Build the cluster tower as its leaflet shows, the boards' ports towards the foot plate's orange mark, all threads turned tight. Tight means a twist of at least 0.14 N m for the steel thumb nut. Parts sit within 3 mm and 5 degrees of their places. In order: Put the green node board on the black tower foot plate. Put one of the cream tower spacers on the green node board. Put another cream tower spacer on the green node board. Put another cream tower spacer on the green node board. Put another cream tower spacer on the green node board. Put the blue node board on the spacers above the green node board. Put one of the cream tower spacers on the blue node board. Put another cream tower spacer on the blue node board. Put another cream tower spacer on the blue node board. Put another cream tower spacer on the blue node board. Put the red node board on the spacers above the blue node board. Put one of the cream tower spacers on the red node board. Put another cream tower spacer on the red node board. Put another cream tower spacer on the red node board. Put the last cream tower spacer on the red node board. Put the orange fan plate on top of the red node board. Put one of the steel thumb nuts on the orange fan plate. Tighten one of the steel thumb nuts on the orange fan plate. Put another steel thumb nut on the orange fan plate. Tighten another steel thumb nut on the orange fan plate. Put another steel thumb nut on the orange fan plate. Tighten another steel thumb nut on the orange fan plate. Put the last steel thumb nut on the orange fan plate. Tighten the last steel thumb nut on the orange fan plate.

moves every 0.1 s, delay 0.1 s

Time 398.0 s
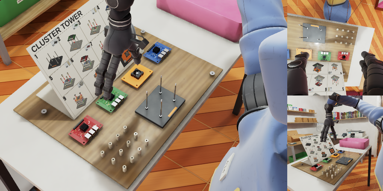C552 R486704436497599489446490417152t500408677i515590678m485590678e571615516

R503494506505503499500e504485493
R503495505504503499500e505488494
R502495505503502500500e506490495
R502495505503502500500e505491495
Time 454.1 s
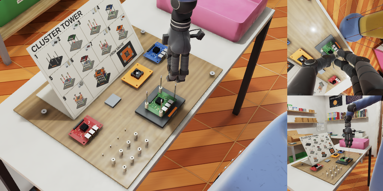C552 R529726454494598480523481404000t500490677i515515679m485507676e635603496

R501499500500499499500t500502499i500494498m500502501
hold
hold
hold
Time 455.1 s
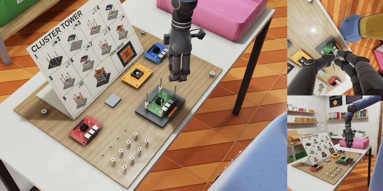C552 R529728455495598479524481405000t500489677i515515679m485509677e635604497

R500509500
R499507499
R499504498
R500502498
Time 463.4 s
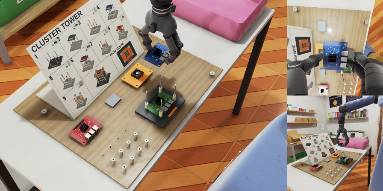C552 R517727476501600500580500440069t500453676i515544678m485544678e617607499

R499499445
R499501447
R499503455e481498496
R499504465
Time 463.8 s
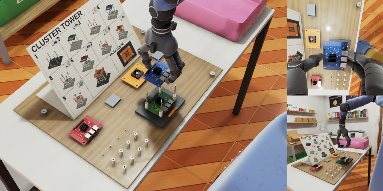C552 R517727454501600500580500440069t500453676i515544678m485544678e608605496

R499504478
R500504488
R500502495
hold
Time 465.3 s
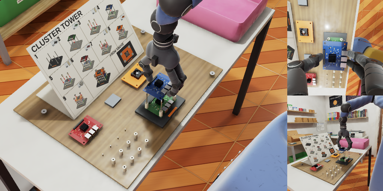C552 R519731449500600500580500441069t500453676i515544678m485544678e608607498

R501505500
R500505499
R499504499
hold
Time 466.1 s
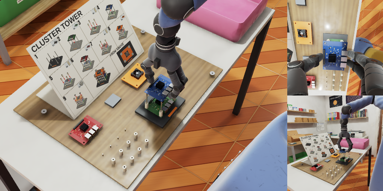C552 R519735450499600499580500441069t500453676i515544678m485544678e608609499

R500499499
R500501499
R500503499
R500504499
R500503499
R500502499
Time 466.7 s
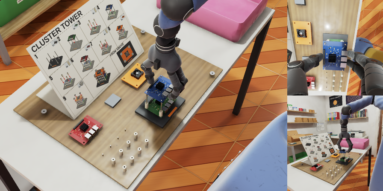C552 R519736450499600500580500441069t500453676i515544678m485544678e608610500

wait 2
R499500499
hold
R499500499
R499500498
hold
R500500498
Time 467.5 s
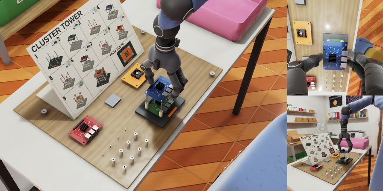C552 R519736450499600500580500441069t500453676i515544678m485544678e607611500

R501499498
hold
R501498499
hold
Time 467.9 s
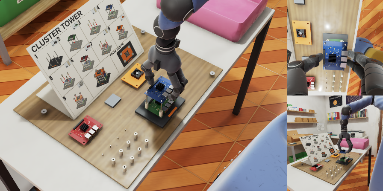C552 R519736449499600500580500441069t500453676i515544678m485544678e607611500

R500499500
hold
R500499500
R499499500500500500500
hold
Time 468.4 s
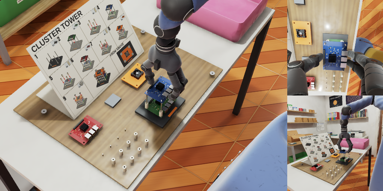C552 R519736450499600499580500441069t500453676i515544678m485544678e608611500

R499499499
hold
R499499498
hold
R500500499
Re503500500
R500500499
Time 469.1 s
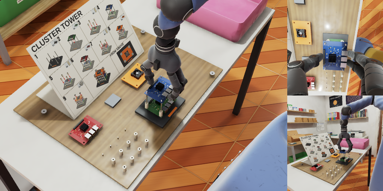C552 R519737450499600499580500441069t500453676i515544678m485544678e607611500

hold
hold
R500502499
R500506499
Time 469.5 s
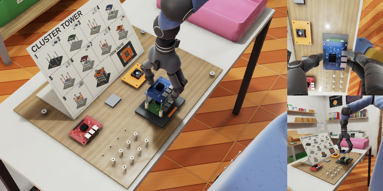C552 R519737450499600499580500441069t500453676i515544678m485544678e607611500

R500512499
R500516499
R500519499
R500518499
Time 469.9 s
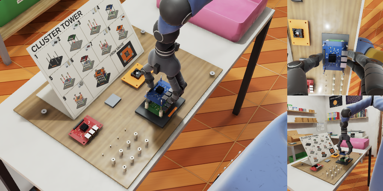C552 R519743450500600499580500441069t500453676i515544678m485544678e605615502

R500515499e497510505
R500510499e498506503
R501506499
R500503499
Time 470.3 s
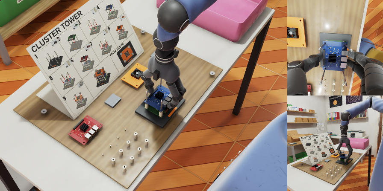C552 R519749450499600499580500441069t500453676i515544678m485544678e603618503

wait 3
Rt500503500i500497499m500497500
Rt500501500i500500501m500500501
Rt500498500i500502500m500502500
Rt500497500i500503500m500503500
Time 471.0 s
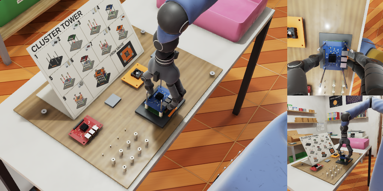C552 R519750450499600499580500441073t500451676i515546679m485546679e603619503

Rt500496500i500504500m500504500
Rt500494500i500506500m500506500
R500499498t500496500
Rt500498500
Ri500501499
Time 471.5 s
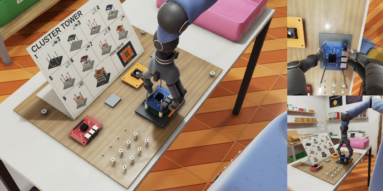C552 R519750450499600499580500441082t500447676i515551679m485552679e603619503

R500499499
R500496499
R500490499
R500486498
R500485498
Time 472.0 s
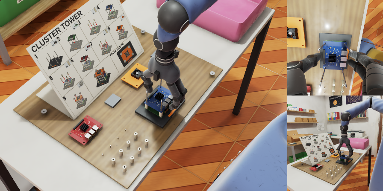C552 R519747450499600499580500441083t500447676i515552678m485552679e604617503

R499488499
hold
hold
R500499499
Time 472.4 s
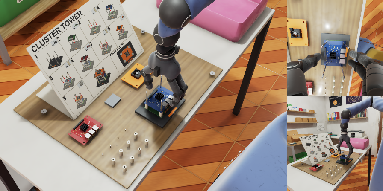C552 R519744450499600499580500441083t500447676i515552678m485552679e605615502

hold
R500496498t500509500i500491500m500492499
R500492498t500512500i500488500m500488499
R500485499t500512500i500488500m500488499e507491496
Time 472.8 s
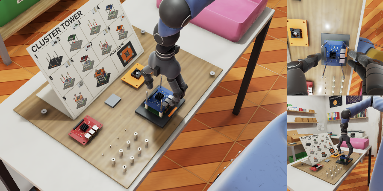C552 R519743450499600499580500441070t500453676i515545678m485546678e606615502

R500476499t500512500i500488500m500488500e511485494
R497469496500501500500t500512500i500488500m500489500e510483492
R494468491499503500500t500512500i500488500m500489500e505484491
R488473484499506499500t500501500i500499500m500500501e494488492
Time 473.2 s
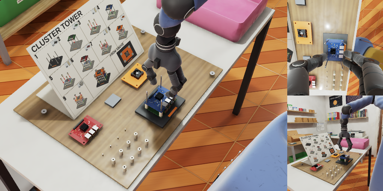C552 R518731448499600499579500439041t500468676i515531678m485532678e609607498

R481482475498509498500t500503500i500497500m500497500e480493493
R475492467497513498500t500503500i500497500m500497500e469499494
R472499462496515498500t500505500i500495500m500495500e463504495
R472505461496516499500m500495500e462510497
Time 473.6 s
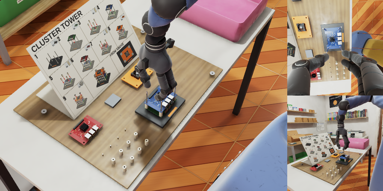C552 R508727436501600495567496426034t500472676i515527678m485529678e595605494

R473512461496516499500t500503500m500498500e462516499
R473517462496517500500t500501500m500498500e462521500
R473521463496517500500e463525501
R474523464495516501500t500499500e466527501
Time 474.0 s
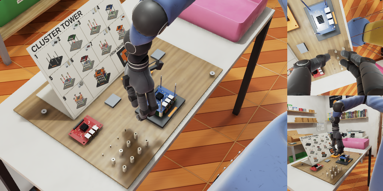C552 R497734420500599490546491412030t500474676i515526678m485526678e577612492

R475525464495516501500
R474525465496517501500
R474525464496517501500
R476524466496516501500e469529497
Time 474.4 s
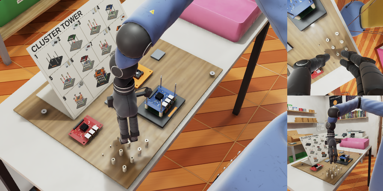C552 R485745405497599484524485404030t500473676i515526678m485526678e561624491

R479521470496514502500e475525496
R483516476497511502500
R489510484498507502500
R494505491499504501500
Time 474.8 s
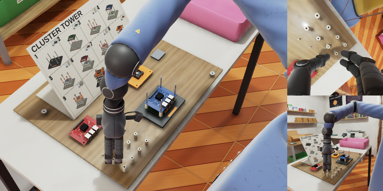C552 R477752395492598481507481402030t500473676i515526678m485526678e551632489

hold
hold
R500499500500500501500
R500499499
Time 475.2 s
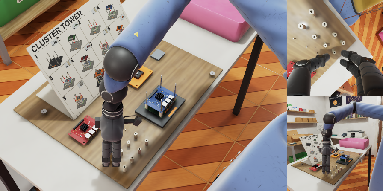C552 R477753394492598481506481402030t500473676i515526678m485526678e551633489

hold
hold
R499501499t500504500i500496500m500496500
R499504499t500505500i500495500m500495500
R500508499i500495500m500495500
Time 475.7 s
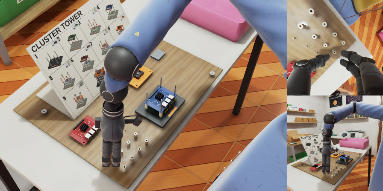C552 R477753394491598481506481402027t500475676i515524678m485524678e551634489

R500510499t500505500i500495500m500495500
R500511498t500505500i500495500m500495500
R500510498t500505500i500495500m500495500
R500506499t500505500i500495500m500495500
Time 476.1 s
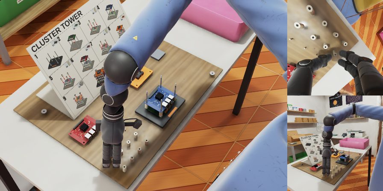C552 R477758394491598481507481402014t500481676i515518678m485518678e549637489

R499502499t500505500i500495500m500495500
Rt500505500i500495500m500495500
Rt500505500i500495500m500495500
R500499499t500499500i500500499m500495500
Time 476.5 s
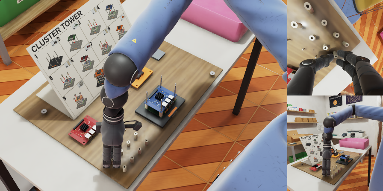C552 R477759394491598481506481402004t500486677i515514678m485512678e549638489

Rt500501499i500498499m500499499
Rt500504498i500496498m500499499
Rt500507497i500494498m500498498
R500497499
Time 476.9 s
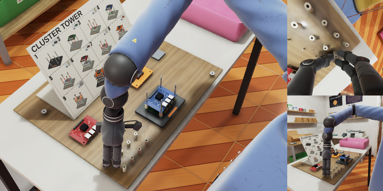C552 R477759394491598481506481402002t500487676i515513678m485509677e549638489

R500494499t500505498
R500488499i500494498
R501483501
R505478508500499500500e516484504
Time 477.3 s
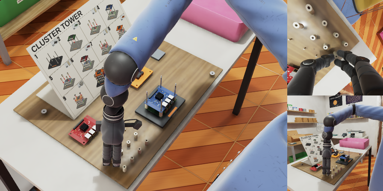C552 R477755395491598481506481402000t500488676i515514678m485508676e551635490

R509475516500498500500
R514474527500497500500
R519476536500496499500
R521477542500496499500
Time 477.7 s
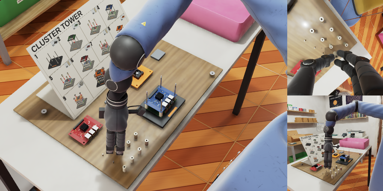C552 R483744406492598480511481402000t500488676i515514678m485508676e565628495

R522479543501496499500e548486516
R522479543501496500500e549485513
R522479543500495500500e550488512
R523479544500495499500e548490510
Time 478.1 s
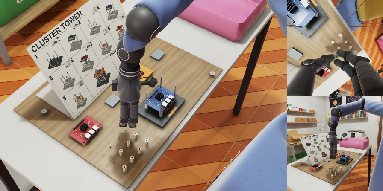C552 R492736422492598480516481403000t500488676i515514678m485507676e587622501

R522480543501496499500e544491507
R520481538501497499500e540491505
R517484532501497499500e533493503
R512488523501497499500e523495502
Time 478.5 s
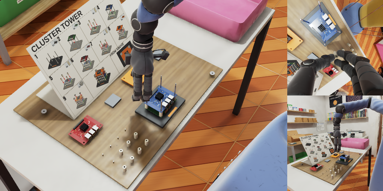C552 R502728442494598479522481404000t500489676i515514678m485507676e605618503

R507493514e513497501
R502496506
hold
hold
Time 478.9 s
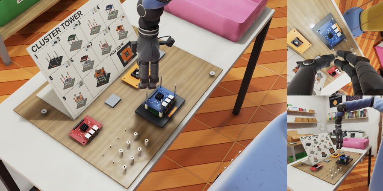C552 R504726446495598480523481405000t500489676i515514678m485507676e608617503

R500499498
hold
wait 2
R500501499500500501500
R500504499
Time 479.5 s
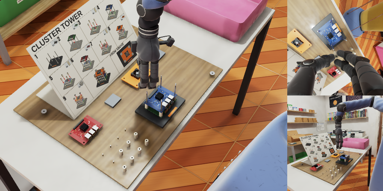C552 R504726446495598480523482404000t500489676i515514678m485507676e608617503

R501507499500500502500
R500508499
R500508499
R500507498501500501500
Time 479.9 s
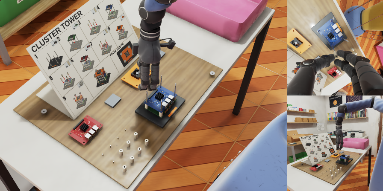C552 R505730446493598480524482405000t500489676i515514678m485507676e609620505

R500504498t500503499i500493497
R500502499
hold
hold
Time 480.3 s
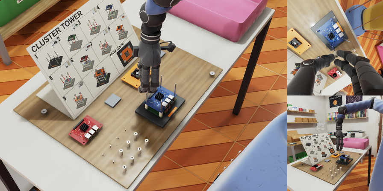C552 R505732446492598480524483404000t500488676i515513678m485507676e609621505

hold
R500500498
R500503498
R500509499
